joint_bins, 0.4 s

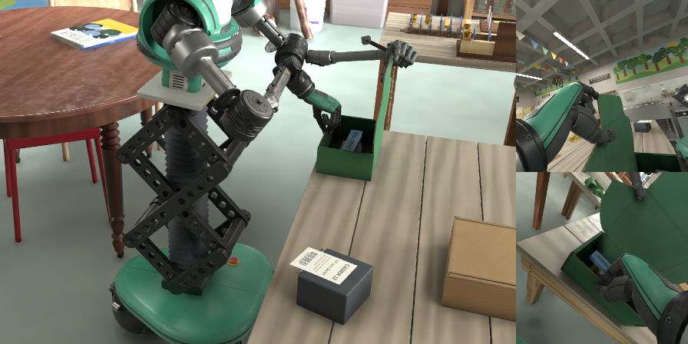R joints 60 30 -88 123 14 -86 80, 389 29 865, 10 2 -99, 97 21 10, 0, tips 16 42 124, 17 53 125, 6 44 71, -10 40 63, -21 39 57. L joints 38 21 -11 72 126 -76 -60, 538 91 1050, -10 -94 -34, -35 35 -87, 45, tips 15 -6 125, 15 -88 126, 6 -43 74, -10 -40 66, -21 -39 60. Torso joints 278. Base. Camera 669 -1776 1710, -23 85 -48, 96 27 3

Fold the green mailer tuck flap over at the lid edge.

127 128 128 127 127 129 128 0 128 128 128 128 128 128 128 128 125 128 128 125 128 128 126 133 128 125 122 133 119 106 119 128 128 128 128 128 128 128 128 128 128 128 128 128 128 128 128 128 128 128
